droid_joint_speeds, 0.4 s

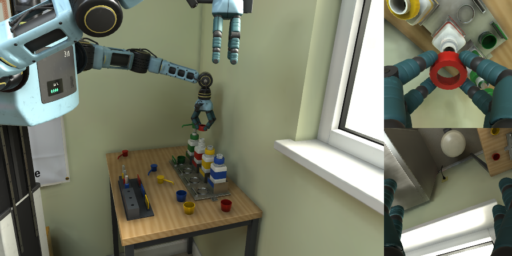R joints 123 -6 -130 15 -41 112 109, 577 -114 601, 0 0 -100, 0 100 0, 112, tips 19 -66 131, 19 66 131, -19 66 131, -19 -66 131. L joints 80 61 -95 58 -87 76 157, 523 504 234, 0 0 -100, -93 36 0, 22, tips 19 20 130, 19 -19 130, -19 -21 130, -19 21 130. Torso joints 872. Base. Camera 553 -787 642, -6 95 -31, 100 7 4

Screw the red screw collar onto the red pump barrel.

[-0.02, -0.02, 0.00, -0.06, -0.01, 0.02, -0.02, 0.00, 0.000, 0.000, 0.000, 0.000, 0.000, 0.000, 0.000, 0.000, 0.000, 0.000, 0.000, 0.000, -0.18, -0.10, -0.02, -0.14, 0.02, -0.20, -0.03, 0.93, 0.000, 0.000, 0.000, 0.000, 0.000, 0.000, 0.000, 0.000, 0.000, 0.000, 0.000, 0.000, 0.000, 0.000, 0.000, 0.000]
